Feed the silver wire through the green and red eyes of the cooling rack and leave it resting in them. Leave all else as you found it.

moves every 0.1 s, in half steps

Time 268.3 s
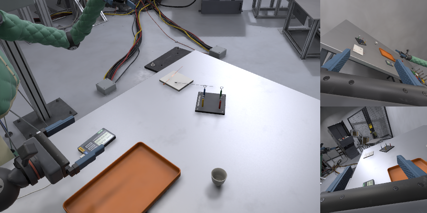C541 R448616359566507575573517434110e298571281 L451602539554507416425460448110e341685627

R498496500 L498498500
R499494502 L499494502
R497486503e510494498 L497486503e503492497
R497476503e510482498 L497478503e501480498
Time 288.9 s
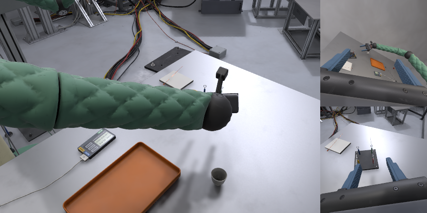C541 R539629404527550582596482479060e414545319 L451544539555507416425460447110e341627628

R494474491
hold
hold
hold
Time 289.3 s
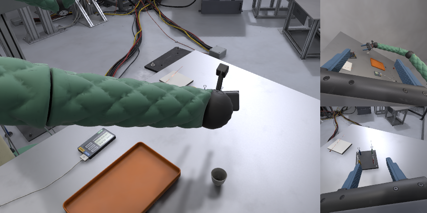C541 R538625402527550582596483479060e413544318 L451544539554507416425460448110e341627628

hold
R496494501
hold
R496494501
hold
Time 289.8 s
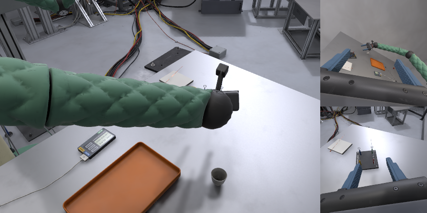C541 R538625402527550582596483479060e413543318 L451544539555507416425460448110e341627628

R497496503
R497496503
hold
hold
hold
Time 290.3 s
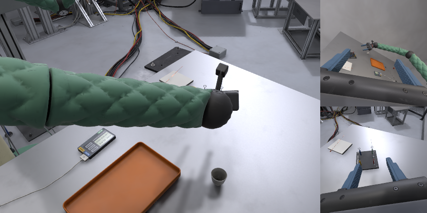C541 R538625402527550582596483479060e413543318 L451544539555507416425460448110e341627628

hold
hold
hold
hold
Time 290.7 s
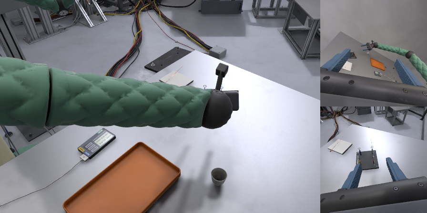C541 R538625402527550582596483479060e413543318 L451544539555507416425460448110e341627628

done
